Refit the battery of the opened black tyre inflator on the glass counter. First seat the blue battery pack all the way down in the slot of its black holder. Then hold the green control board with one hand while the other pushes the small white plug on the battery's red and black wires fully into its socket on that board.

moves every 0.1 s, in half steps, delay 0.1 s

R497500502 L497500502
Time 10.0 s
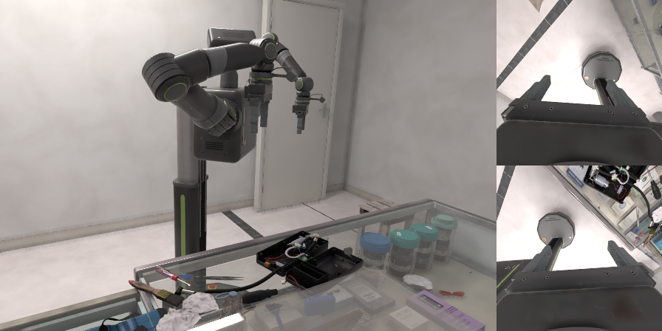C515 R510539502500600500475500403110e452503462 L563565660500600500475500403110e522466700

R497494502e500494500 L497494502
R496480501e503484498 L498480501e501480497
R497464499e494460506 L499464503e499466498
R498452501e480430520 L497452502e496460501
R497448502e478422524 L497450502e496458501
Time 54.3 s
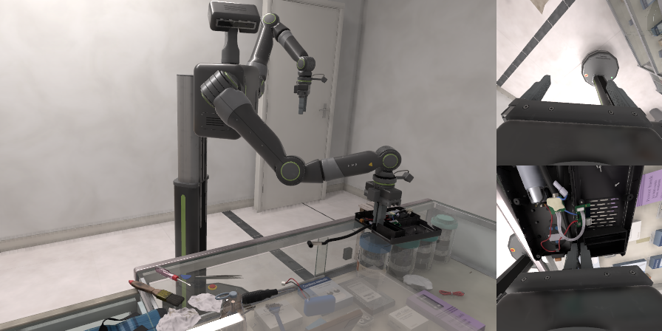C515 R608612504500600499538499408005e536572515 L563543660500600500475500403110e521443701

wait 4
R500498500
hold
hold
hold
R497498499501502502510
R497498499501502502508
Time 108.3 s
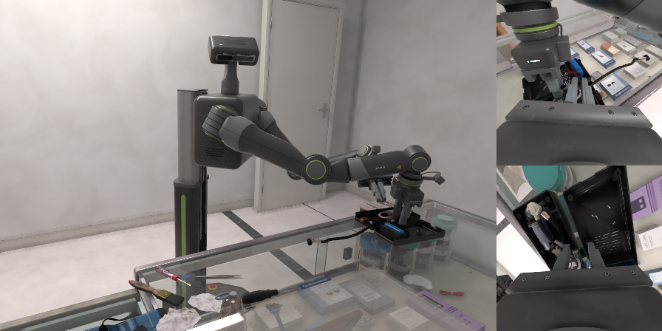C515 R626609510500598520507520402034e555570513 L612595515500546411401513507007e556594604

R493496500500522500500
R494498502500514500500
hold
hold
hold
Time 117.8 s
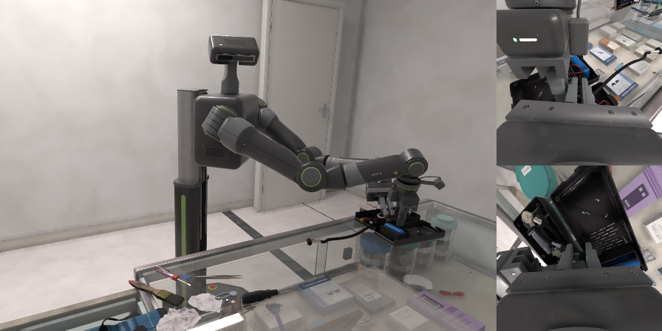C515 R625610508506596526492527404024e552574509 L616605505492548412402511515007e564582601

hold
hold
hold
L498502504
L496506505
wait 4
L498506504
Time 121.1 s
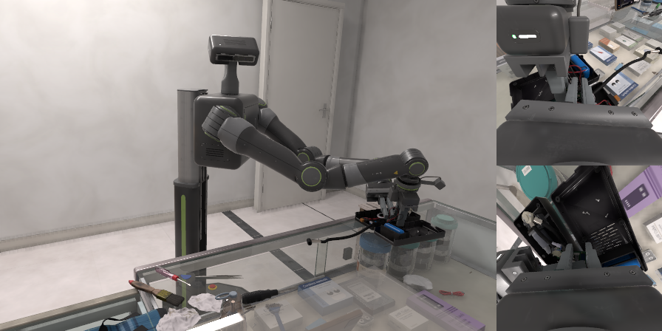C515 R625610508506596527492527404024e552574509 L616606505492548413402511515007e564582601

hold
R496502505
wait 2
L497498502
L495500503
L496500505
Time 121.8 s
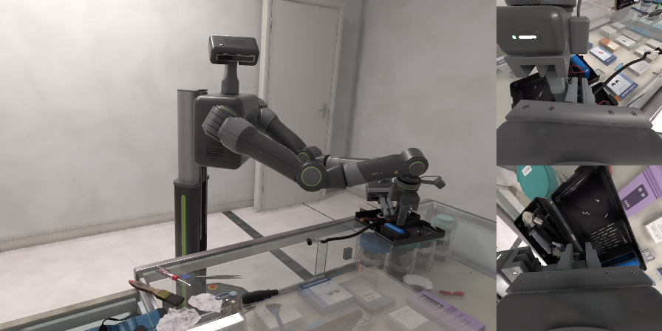C515 R625610508506596526492527404024e552574509 L616605505492548413402511515007e564582601

L496500505498500501510
L498500504498500501506
hold
L495498503
hold
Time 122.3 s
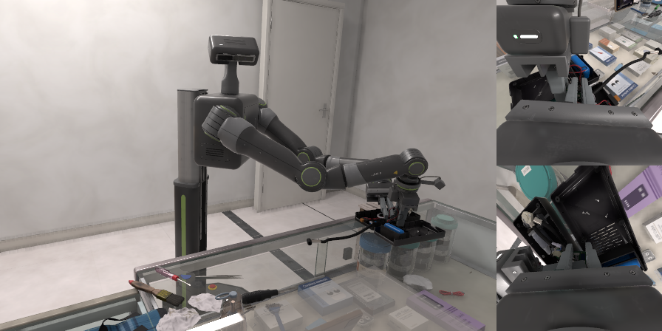C515 R625610508506596526492526404024e552574509 L616606505492547412402510515008e564582601

hold
hold
hold
R497498502 L496492512
L497486521
L497480528
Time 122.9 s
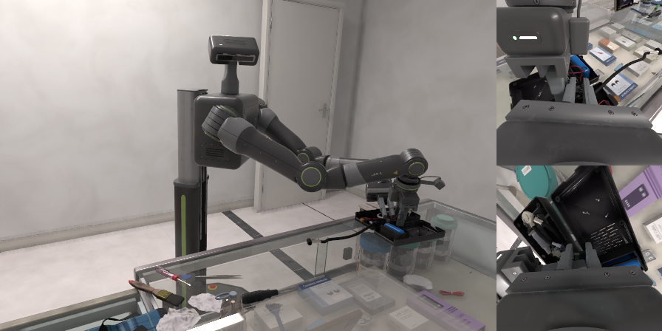C515 R625610508506596526492527404024e552574509 L616605506492547412402511515013e564583602

L499472534
L501464545
L502456554500500500506
L504452564
L508452574500500500511
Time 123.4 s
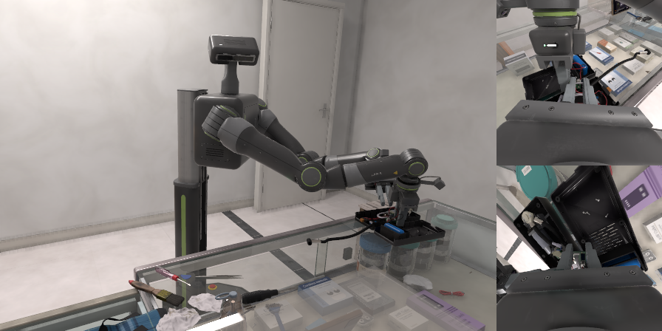C515 R625610508506596526492527404024e552574509 L617597516492547412402511514013e563589607

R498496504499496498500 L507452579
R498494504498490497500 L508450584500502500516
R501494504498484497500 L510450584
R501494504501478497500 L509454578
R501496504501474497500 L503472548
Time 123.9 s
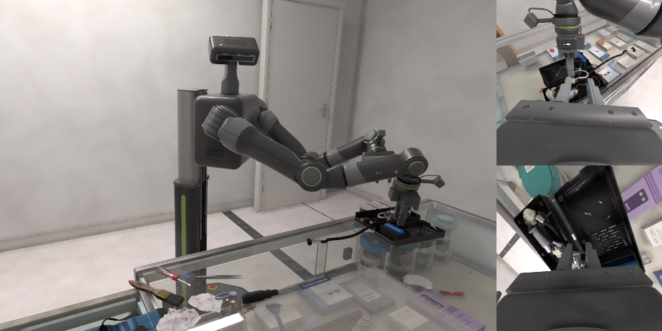C515 R626610509506596526499526403024e552574509 L620584538492548413402511515030e569592619

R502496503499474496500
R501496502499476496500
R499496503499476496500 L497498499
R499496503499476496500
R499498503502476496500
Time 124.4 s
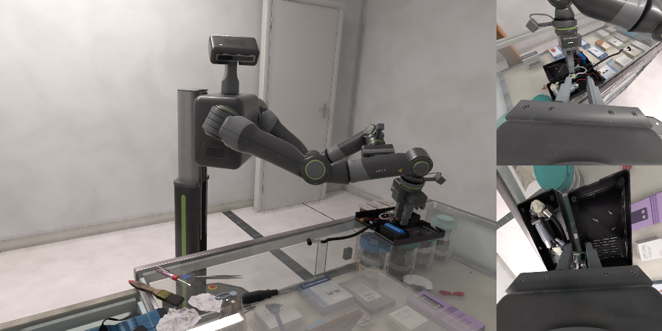C515 R627609509502596527526526407026e555568511 L621580544492548412402511515030e571592623

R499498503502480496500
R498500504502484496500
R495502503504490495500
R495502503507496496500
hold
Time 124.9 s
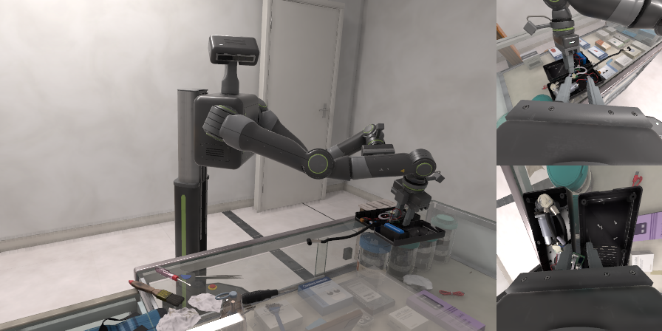C515 R628610509501596530540527412028e556565511 L621580544492548412402511515030e571592623

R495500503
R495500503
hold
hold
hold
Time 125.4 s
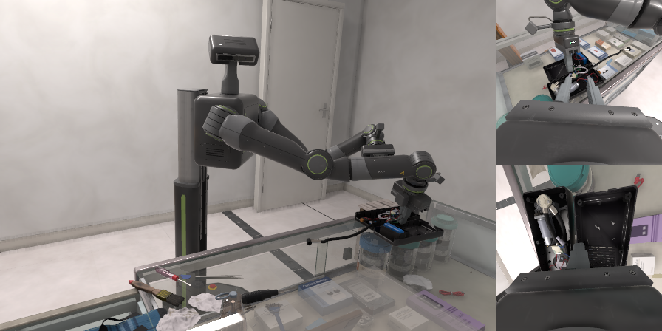C515 R628610509502595532541528413000e556565510 L621580544492548412402511515030e571592623

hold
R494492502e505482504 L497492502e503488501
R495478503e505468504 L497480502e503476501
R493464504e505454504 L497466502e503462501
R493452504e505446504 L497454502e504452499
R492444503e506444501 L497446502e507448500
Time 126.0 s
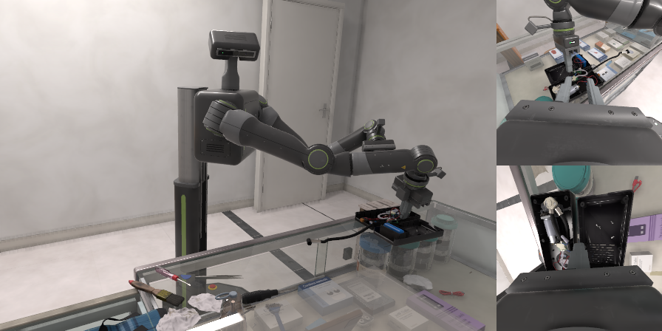C515 R628605509502595532541528413000e556561510 L621575544492548412402511515030e571588623

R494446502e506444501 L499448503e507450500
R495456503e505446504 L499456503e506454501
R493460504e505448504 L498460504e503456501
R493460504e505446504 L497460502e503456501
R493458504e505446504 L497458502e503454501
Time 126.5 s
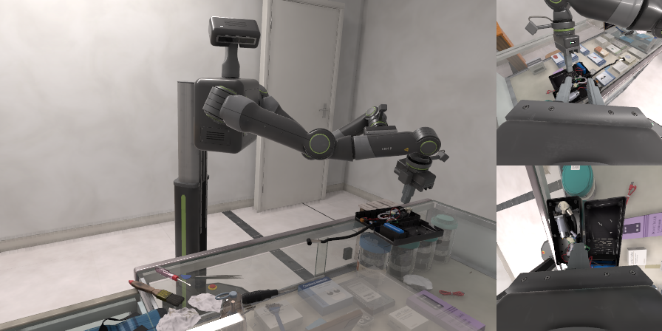C515 R628592509502595532541528413000e556549510 L621562544492548412402511515030e571576623

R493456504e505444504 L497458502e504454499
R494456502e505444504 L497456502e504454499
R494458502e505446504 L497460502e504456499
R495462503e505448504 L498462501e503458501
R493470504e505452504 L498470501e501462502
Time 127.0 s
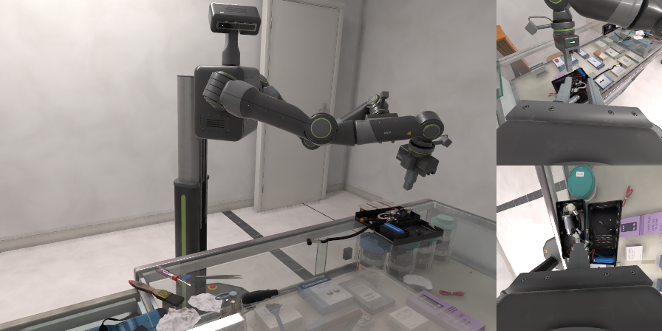C515 R628581509502595532541528413000e556538510 L621551544492548413402511515030e571564623

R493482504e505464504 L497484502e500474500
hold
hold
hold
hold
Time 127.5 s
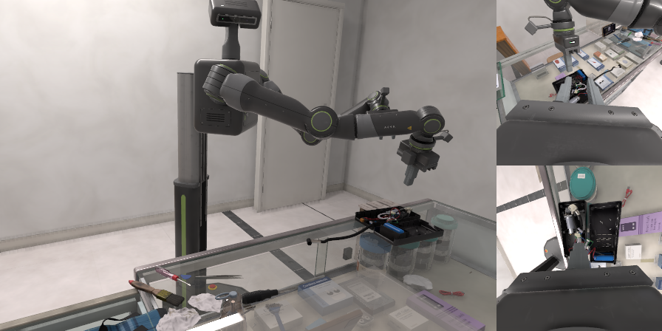C515 R628578509502595532541528413000e556533510 L621548544492548413402511515030e571560623

R489500502497500499510
R474520498490500499508
R457542493484500501510
R450550490481500501500
R452550489479500502510
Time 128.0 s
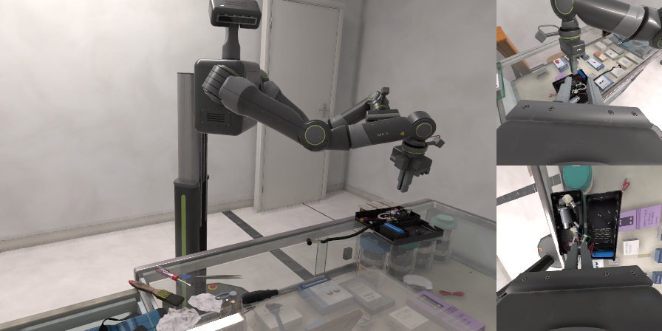C515 R623585508501597523541521411006e552543510 L621548544492548412402511515030e571560623

R453552490479500502500
R455552489479502502515
R455550489479502502500
R456546491479500502500
R472528494
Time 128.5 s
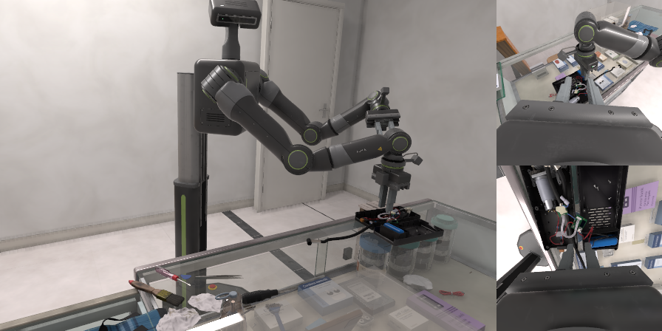C515 R610599504501600504540503408021e541562513 L621548544492548412402511515030e571560623

R490506499496500501500
hold
hold
hold
hold
hold
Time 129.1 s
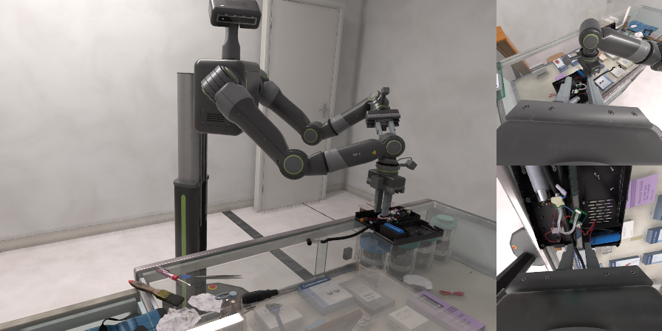C515 R608602503500600500540500408021e538566514 L621548544492548412402511515030e571560623

hold
R498498501
hold
R498498501
R498498501
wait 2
R502512506
R504524509
R503530508
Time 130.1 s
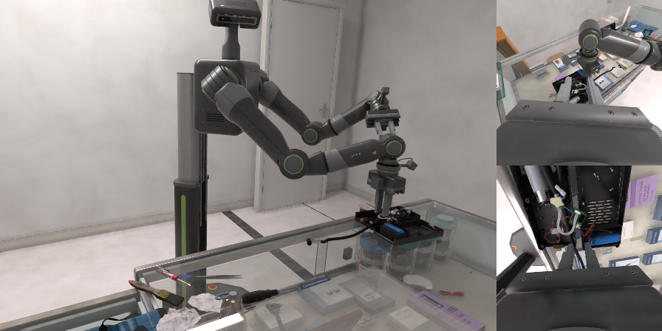C515 R609603504500600500540500408021e538566514 L621548544492548412402511515030e571560623

R499530503
R497518502
hold
hold
R498504501
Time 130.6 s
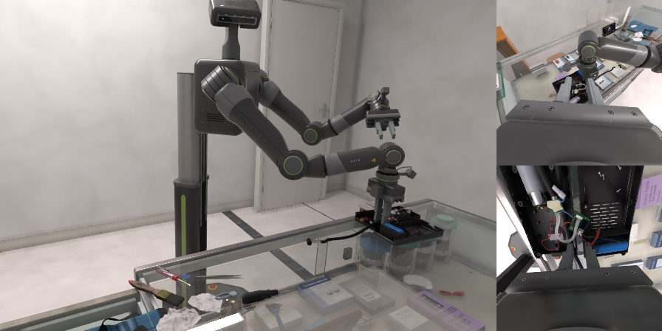C515 R610609504500600500540500408021e538567516 L621548544492548412402511515030e571560623

R498510501
R497512502
R497512502
hold
hold
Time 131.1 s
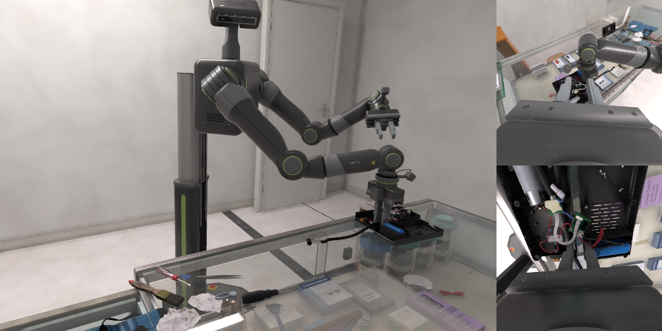C515 R610611504500600500540500408021e537567516 L621548544492548412402511515030e571560623

hold
R498500501
R497496499
hold
R497496499
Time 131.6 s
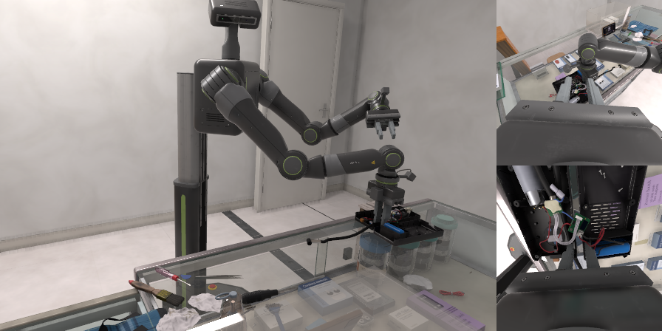C515 R610611504500600500540500408021e537567516 L621548544492548412402511515030e571560623

R497498499
R497500499
R498502501
R498504501
hold
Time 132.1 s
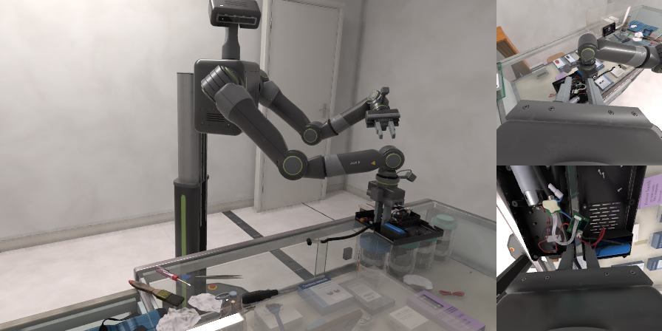C515 R610612504500600500540500408021e537567516 L621548544492548412402511515030e571560623

hold
hold
R497500502500500500493
hold
hold
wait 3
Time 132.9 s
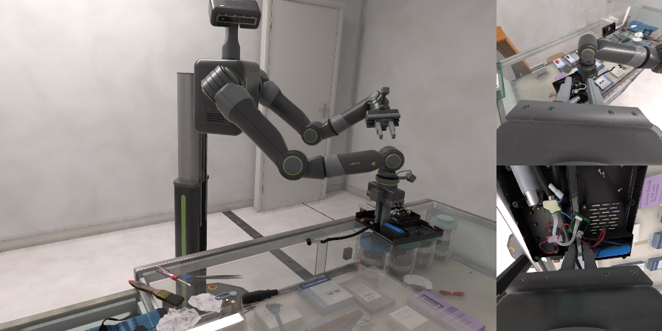C515 R610612504500600500540500408014e537567516 L621548544492548412402511515030e571560623

R498498501500500500495
hold
hold
hold
R498498501500500500492
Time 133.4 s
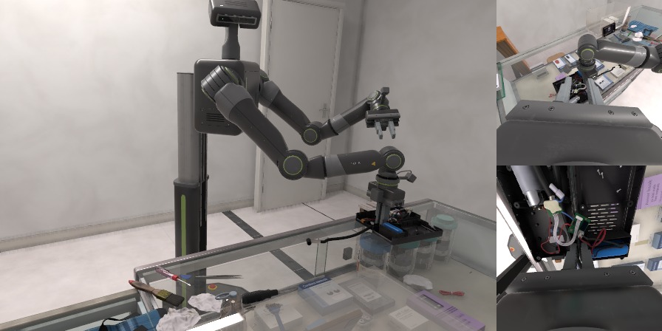C515 R610612504500600500540500408008e538567516 L621548544492548412402511515030e571560623

hold
hold
hold
hold
hold
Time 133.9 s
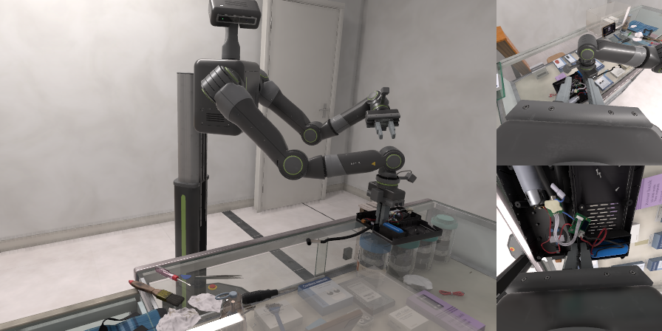C515 R610612504500600500540500408005e538567516 L621548544492548412402511515030e571560623

hold
hold
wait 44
R489498483500494500500
R482498466500488500500
R476498456500488500500
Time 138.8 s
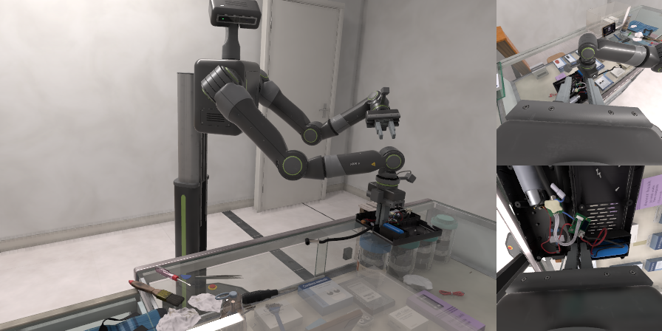C515 R609612501500600500543500410005e537567515 L621548544492548412402511515030e571560623

R476498456500488500500
R473498456500488500500 L497498502
R470498458500490500500
R466498456500490500500
R462498453500488500500
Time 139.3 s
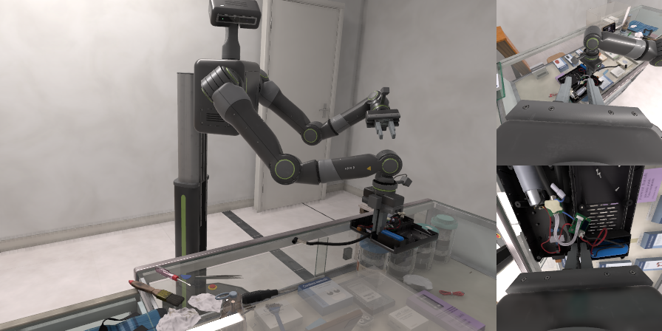C515 R602612489500600500553500415005e531569507 L621548544492548412402511515030e571560623

R459498453500488500500
R459498453500490500500
R459498453500490500500
R462498458500490500500
R475498476
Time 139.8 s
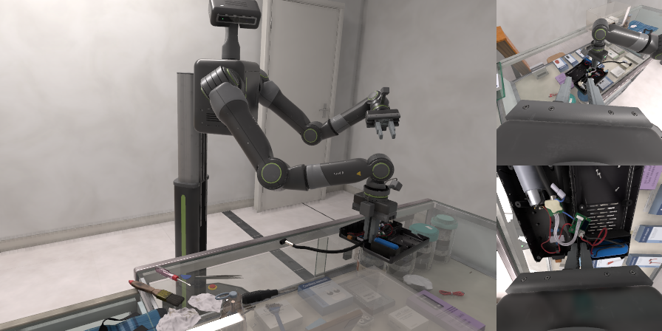C515 R591612475501600500562500422005e522571496 L621548544492548412402511515030e571560623

hold
R498498504
R499498503
R497498499500498500500
R484498484500492500500
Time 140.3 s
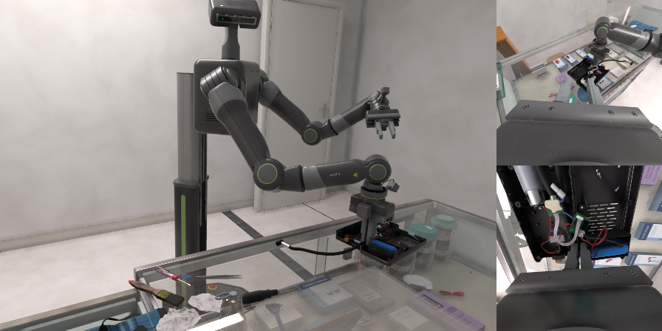C515 R589612473501600500563500423005e519571494 L621548544492548412402511515030e571560623

R468498466501484502500
R460498457499480503500
R460498457498482501500
R462498458498482501500
R463498459498482501500
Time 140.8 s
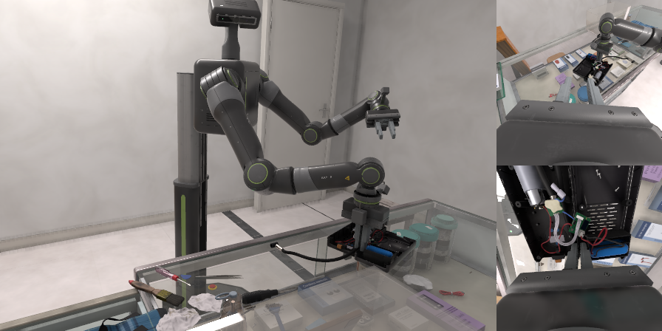C515 R581612463501600500575500434005e512570487 L621548544492548413402511515030e571560623

R463498459498482501500
R465498461498482501500
R477498477
R491498494
hold
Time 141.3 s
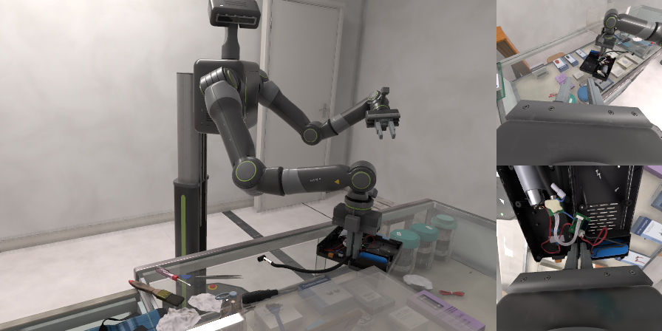C515 R573612453501600501583499444005e505568480 L621548544492548413402511515030e571560623

hold
hold
hold
hold
R488498493499494503500
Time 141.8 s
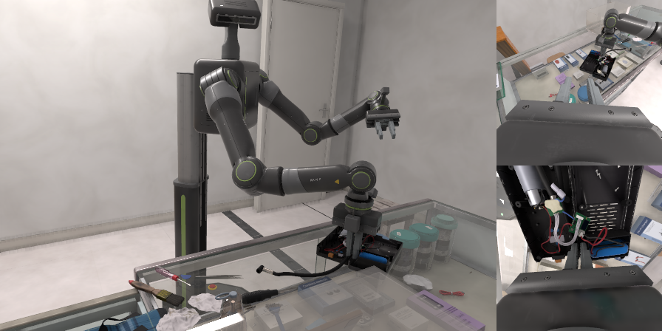C515 R573612453501600501583499444005e505568480 L621548544492548413402511515030e571560624

R480498484499488503500
R475498483498490501500
R478498488498494501500
R481498493498500501500
R482498498498506501500
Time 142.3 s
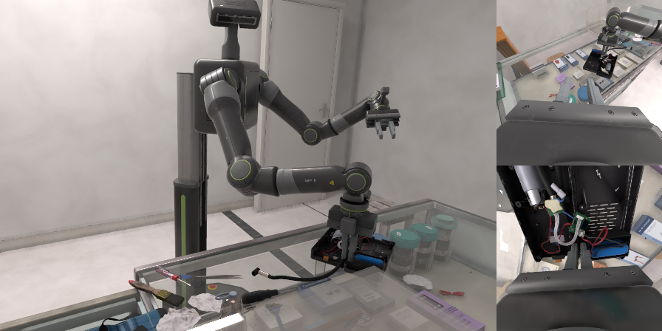C515 R569612450501600501587500450005e501567478 L621548544492548413402511515030e571560623

R481498501498512501500
R484498501498512501500
R489498502498508501500
hold
hold
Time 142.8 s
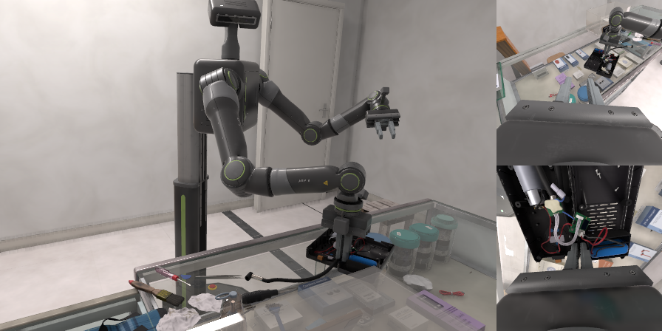C515 R566612449501600500582499443005e497567477 L621548544492548412402511515030e571560624

R498498504499494503500
R499498506499488503500
R498498508498484501500
R497498509498484501500
R493498507498488501500
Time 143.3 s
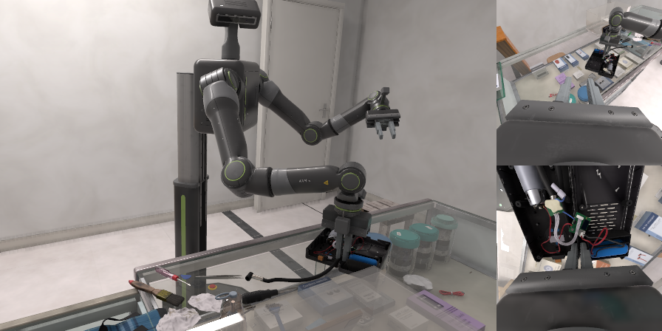C515 R566612450501600500587500451005e497567477 L621548544492548413402511515030e571560624

R489498502498492501500
R482498498498498501500
R474498493498504501500
R472498490499506503500
R472498490499506503500
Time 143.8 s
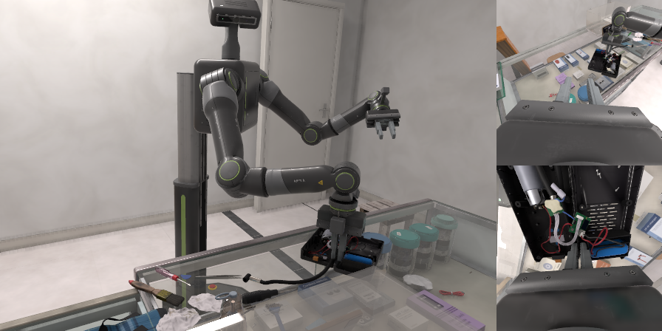C515 R562612449501600500588499453005e493568476 L621548544492548412402511515030e571560624

R482498495
R493498500500502500500
hold
hold
R481498496
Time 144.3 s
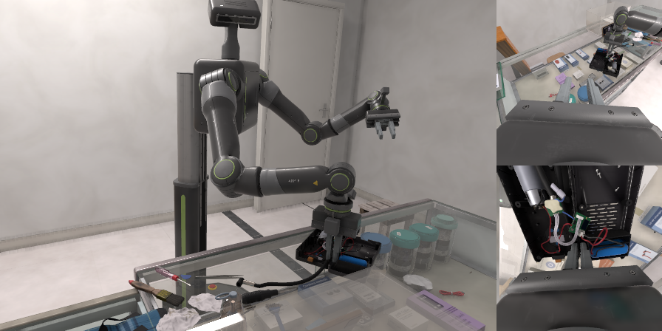C515 R559612448501600500587500451005e490567474 L621548544492548412402511515030e571560624

R463498491
R455498489
R455498489
R456498488
R458498487
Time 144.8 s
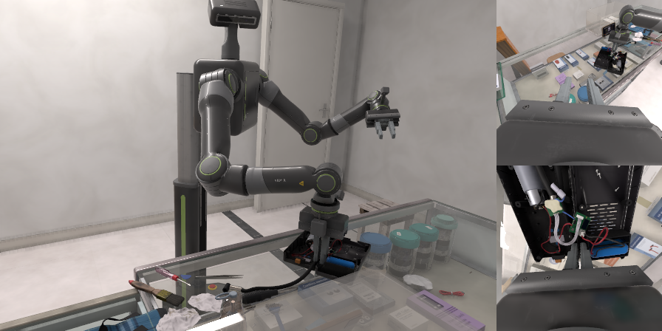C515 R549612445501600500587499450005e481565471 L621548544492548413402511515030e571560623

R460498486499502503500
R460498483498504501500
R459498482498504501500
R462498482498504501500
R474498491
